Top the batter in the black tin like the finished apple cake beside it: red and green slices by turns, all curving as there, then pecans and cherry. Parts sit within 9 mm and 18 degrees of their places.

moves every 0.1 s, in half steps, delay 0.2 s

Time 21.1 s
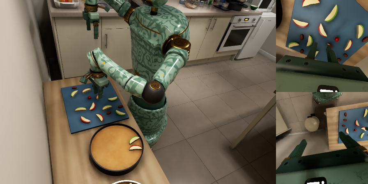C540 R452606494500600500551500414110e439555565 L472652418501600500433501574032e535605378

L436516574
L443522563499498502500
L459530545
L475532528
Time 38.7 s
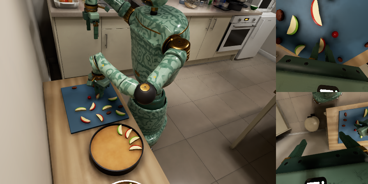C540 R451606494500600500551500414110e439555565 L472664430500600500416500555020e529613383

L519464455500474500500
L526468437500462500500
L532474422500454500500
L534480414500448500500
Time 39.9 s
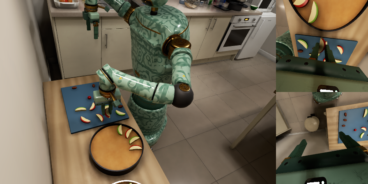C540 R452606494500600500551500414110e439555565 L490652384500600500407500462020e560598369

L521516448500470500500
L513516466498482499500
L509514484498490499500
L503508497
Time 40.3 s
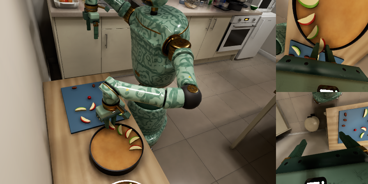C540 R452606494500600500551500414110e439555565 L495655370500600500421500439020e567598369

hold
L499500502
hold
hold
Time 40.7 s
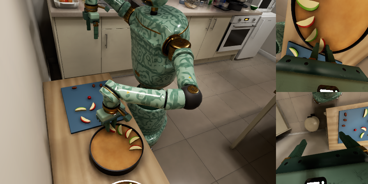C540 R452606494500600500551500414110e439555565 L495657369500600500423500436020e568599369

L502506501
L502514499
L502516499
L502514501
L500508500
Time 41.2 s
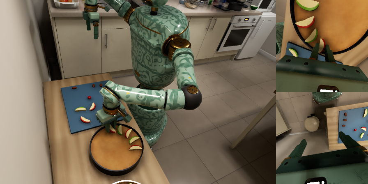C540 R452606494500600500551500414110e439555565 L496659369500600500423500437020e568599369

L500504500500500500505
hold
hold
hold
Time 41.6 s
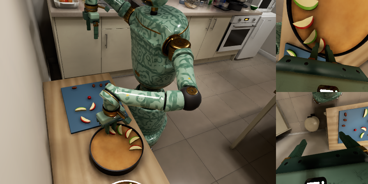C540 R452606494500600500551500414110e439555565 L496661369501600500423500437025e568600369

L502480501
L501464502499498502500
L503464513499492502500
L505472526502486501507
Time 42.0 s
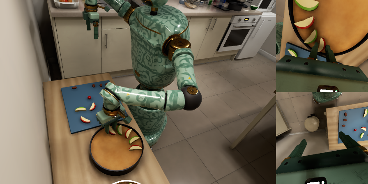C540 R452606494500600500551500414110e439555565 L496659369500600500423500436025e568600369

L510480546500476500500
L517486567500468500500
L519492582500464500500
L520500591500464500500
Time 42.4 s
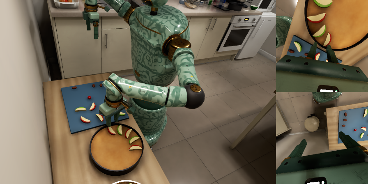C540 R452606494500600500551500414110e439555565 L497653376499600500432499426032e570597369

L519512588500464500500
L518522578502466501500
L514532556502472501500
L509536536502482501500
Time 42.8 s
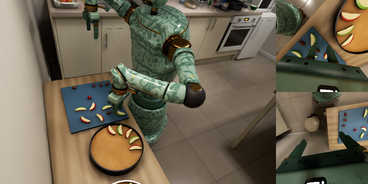C540 R452606494500600500551500414110e439555565 L502654394499600499455499411032e570596368

L503528518502490501500
L502514507
L501504502500500500500
hold
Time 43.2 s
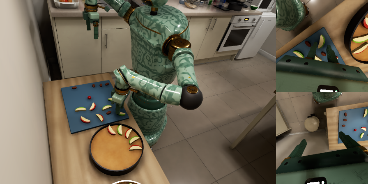C540 R452606494500600500551500414110e439555565 L503661401499600500466499406032e569599369

hold
hold
L500512500501502498500
L502524501501502498497
L502526501
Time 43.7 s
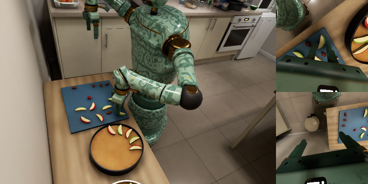C540 R452606494500600500551500414110e439555565 L503661401499600500466499406032e569599369

L502522501500500500497
L500514500
L500506500500500500497
hold
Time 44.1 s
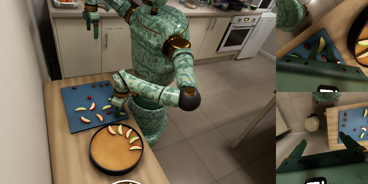C540 R452606494500600500551500414110e439555565 L503667401500600500465500406026e568601369

L502500501500500500497
hold
L500498500500500500497
L500496500
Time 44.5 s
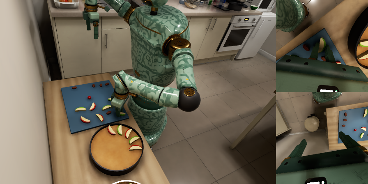C540 R452606494500600500551500414110e439555565 L503667401500600500465500406021e568602369

L500476500
L501456498
L496448491
L492454477
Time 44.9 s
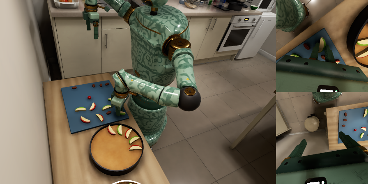C540 R452606494500600500551500414110e439555565 L503664401500600500465500406020e568601369

L483460456
L477466440
L472476428
L469486419
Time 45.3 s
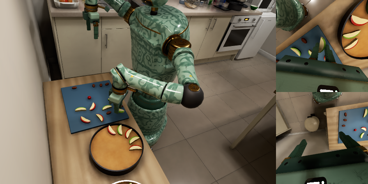C540 R452606494500600500551500414110e439555565 L501655394500600500465500406020e569596369

L466494414
L468502414
L472508422
L476514431
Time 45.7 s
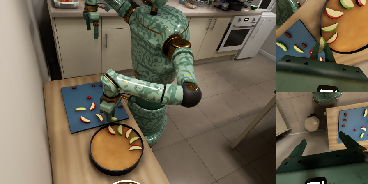C540 R452606494500600500551500414110e439555565 L493652376500600501465501406020e566596368

L481518449
L488518468
L494514486
L497510495
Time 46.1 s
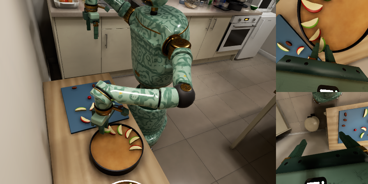C540 R452606494500600500551500414110e439555565 L488655363501600501465501406020e561598369

L500504500
hold
hold
L504508501
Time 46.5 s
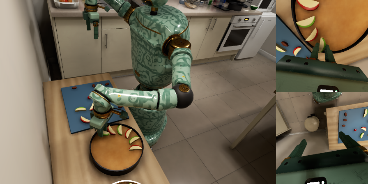C540 R452606494500600500551500414110e439555565 L488657362500600500465500406020e560599369

L504516499498498499500
L502516499
L502514501
L501508502
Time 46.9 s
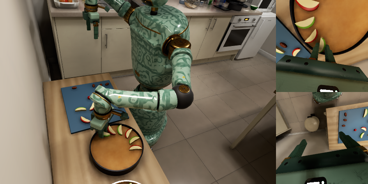C540 R452606494500600500551500414110e439555565 L488659362500600500466500406020e560600369

L500504500500500500505
hold
hold
hold
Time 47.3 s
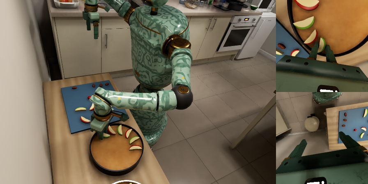C540 R452606494500600500551500414110e439555565 L488661362501600500466500406025e560600369

L501480502
L499462502
L492460508499502502500
L480472519500502500507
L461480535500504500500
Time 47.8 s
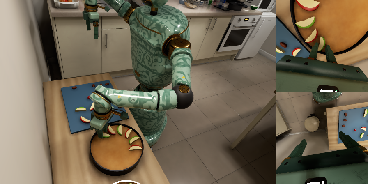C540 R452606494500600500551500414110e439555565 L488657362500600500466500406025e560599369

L447486548500506500500
L434492557500506500500
L429500561502506501500
L431512560502506501500
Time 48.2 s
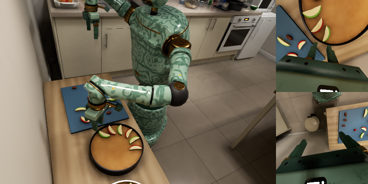C540 R452606494500600500551500414110e439555565 L480653369500600499463500407032e553597370

L441522554499506502500
L458532540499504502500e457512519
L472536525
L487526511499502502500
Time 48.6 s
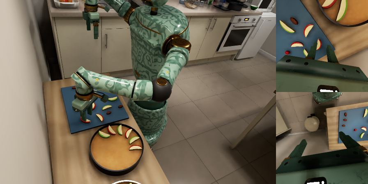C540 R451606494500600500551500414110e439555565 L466655382500600500459500409032e539599375

L497514503
hold
L502500501500500500500
hold
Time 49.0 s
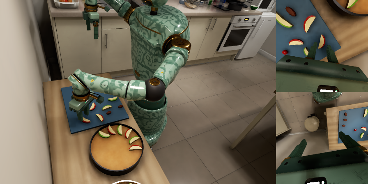C540 R451606494500600500551500414110e439555565 L462661385500600500457500410032e535601377

hold
L502512499
L502524499500500500497
L501526498
L500520500
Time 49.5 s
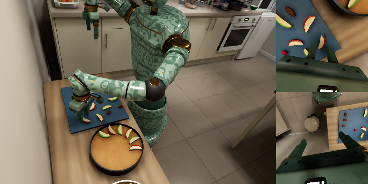C540 R452606494500600500551500414110e439555565 L462662385500600500457500410032e535602377

L502514501500500500497
hold
L500500500500498500497
hold
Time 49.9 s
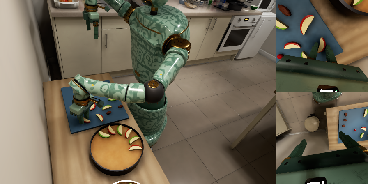C540 R452606494500600500551500414110e439555565 L462667385500600500457500410026e535605378

L502500501500500500497
hold
L502496501500500500497
L500476500
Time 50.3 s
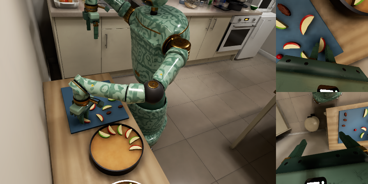C540 R452606494500600500551500414110e439555565 L462667385500600500458500409021e535605378

L500454500
L506448493500494500500
L516454481500486500500
L527460464500478500500
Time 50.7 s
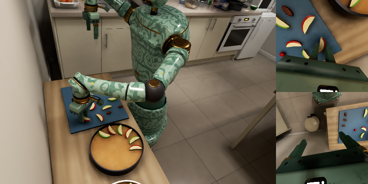C540 R451606494500600500551500414110e439555565 L462663384500600500458500409020e535602377

L537466450500472500500
L546476440500470500500
L550484433500468500500
L552494431501468498500
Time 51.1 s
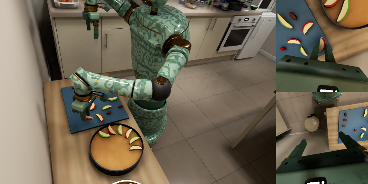C540 R452606494500600500551500414110e439555565 L467654377500600500472500404020e540597374

L550502431501468498500
L547508436498468499500
L542512445498470499500
L532516459500476500500
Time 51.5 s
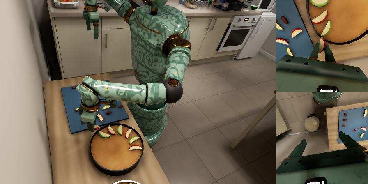C540 R452606494500600500551500414110e439555565 L478652362500600501496501400020e550596371

L520518474500484500500
L510514488
L503508497498496499500
hold
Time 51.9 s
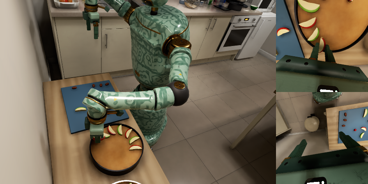C540 R452606494500600500551500414110e439555565 L485656353500600500514500401020e555597370

L499500502
hold
hold
L500506500
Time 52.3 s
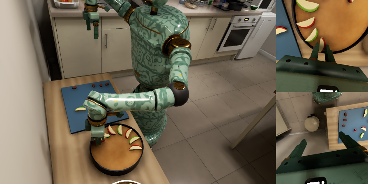C540 R452606494500600500551500414110e439555565 L485657352500600500516500401020e555597370

L500514500502498501500
L500516500
L500514500
L502508501
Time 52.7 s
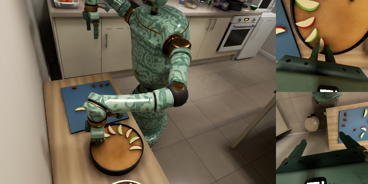C540 R452606494500600500551500414110e439555565 L485659352500600500517500401020e555598370

L502504501499500502505
hold
hold
hold
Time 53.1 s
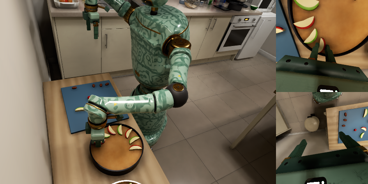C540 R452606494500600500551500414110e439555565 L485661352500600500517500401025e555599370

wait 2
L502480501
L499462502
L492464512
L484478527500498500507
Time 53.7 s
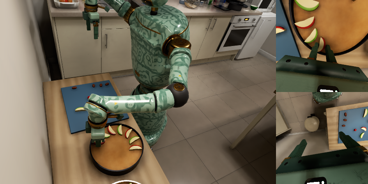C540 R452606494500600500551500414110e439555565 L485658352499600500517501401025e556599370

L473486544
L462486562501496498500
L453488578
L449492587500496500500e453486512
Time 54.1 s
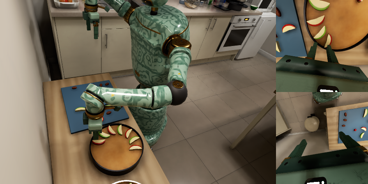C540 R452606494500600500551500414110e439555565 L480654359500600500518500402032e554596370

L446494589500496500500
L446496589500496500500
L446502589500496500500
L449508587500496500500
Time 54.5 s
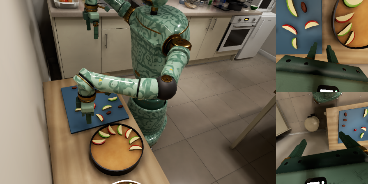C540 R452606494500600500551500414110e439555565 L469652378500600500521500402032e543594373

L452516582500496500500
L457524571499496502500
L469530552
L480532534500498500500
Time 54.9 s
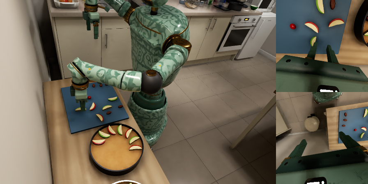C540 R452606494500600500551500414110e439555565 L458655396501600500524499403032e530594379

L491522516
L498512506
hold
hold
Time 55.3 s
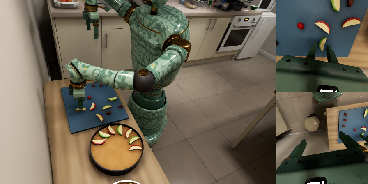C540 R451606494500600500551500414110e439555565 L455661403501600500526499403032e524597383

hold
L501512498
L501526498501500502497
L502528501
